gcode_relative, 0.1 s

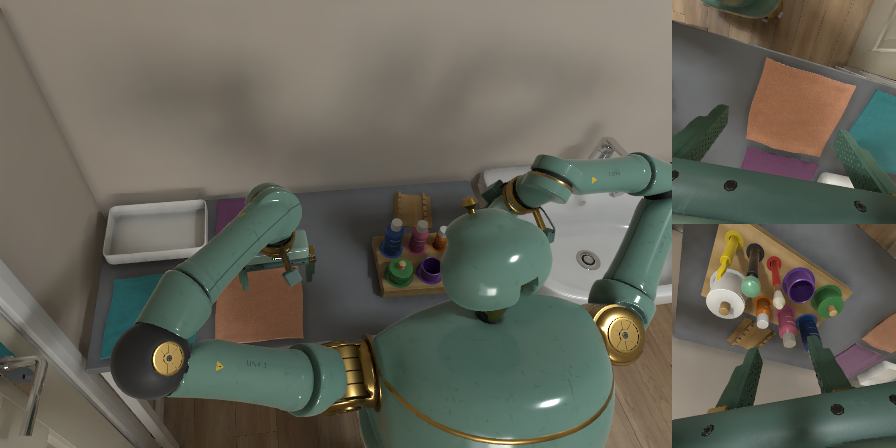R 409 -99 221, 32 26 -91, -64 77 0, 48. L 360 313 181, 0 0 -100, 0 100 0, 110. Base. Camera -141 344 996, 60 -16 -79, -19 -98 6

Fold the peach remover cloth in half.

M100 (base) 8.2 4.3 1.2
